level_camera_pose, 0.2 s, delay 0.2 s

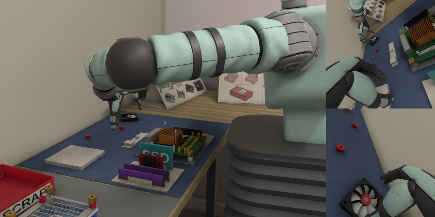R -146 403 1415, -1 100 0, -96 -1 -27, 81, tips 13 -10 103, 20 88 105, 5 89 106. L -142 319 962, 0 100 0, 6 0 -100, 28, tips 13 -19 105, 20 -60 106, 6 -59 105. Base. Camera 449, 0 27 96, 100 0 0
R463601604499600500404499473081t500500500i500500500m500500500 L465580491500600500506500400028t500500500i500500500m500500500 B500500500

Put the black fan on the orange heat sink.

R463601603499600500404499473080i500501500 Lt500501500
